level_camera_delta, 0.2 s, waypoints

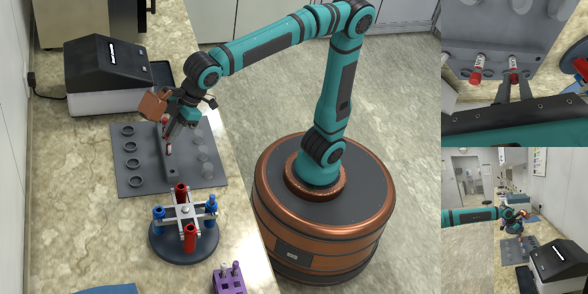R -62 1114 1162, -38 89 -25, 55 0 -83, 18. Camera 1225, 5 70 71, 100 -8 0

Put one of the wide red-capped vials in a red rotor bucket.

R500497500500500500483
